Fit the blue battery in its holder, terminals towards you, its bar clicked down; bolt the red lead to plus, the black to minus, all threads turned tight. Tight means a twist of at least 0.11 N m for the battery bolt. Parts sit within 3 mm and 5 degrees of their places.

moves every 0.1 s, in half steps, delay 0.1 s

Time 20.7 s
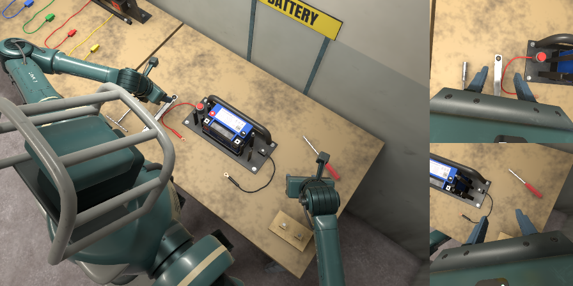C567 R553725320501587550600500497060e554696219 L446748402530590532573501431056e357678391

hold
hold
B497497505
B492490515
B485481526
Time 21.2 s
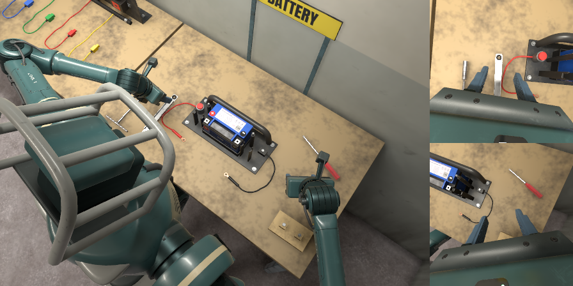C567 R553725320500587550600500498060e555696219 L443748400529590533574500433056e355678387

B480474535
B478471539
B479473537
B483479529
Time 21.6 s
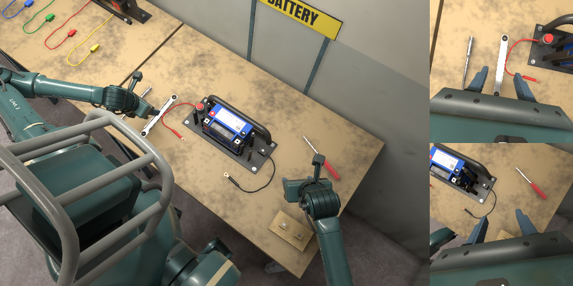C567 R550725317495587550600500509060e563696218 L433748386525590536581501441056e346678364

B490487518
hold
hold
hold
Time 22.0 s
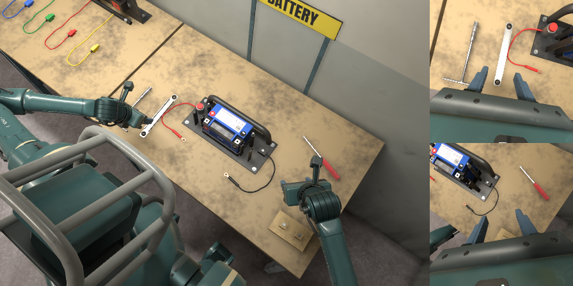C567 R549725317493587550599500512060e565696218 L430748381524590537583501444056e344678356

hold
hold
hold
L504512506500500500478
